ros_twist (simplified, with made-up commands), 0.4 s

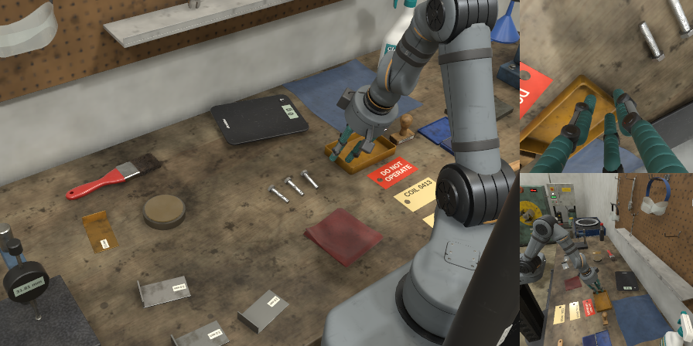R 540 -237 38, 37 0 -93, 0 100 1, 30. Base. Camera -207 590 917, 59 -47 -66, -59 -81 5

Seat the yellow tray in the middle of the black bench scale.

twist: {linear: {x: 0.008, y: 0.000, z: -0.024}, angular: {x: 0.00, y: 0.00, z: 0.00}}
gripper: {position: 0.030}
cmd_vel: {linear: {x: 0.000, y: 0.000}, angular: {z: 0.000}}
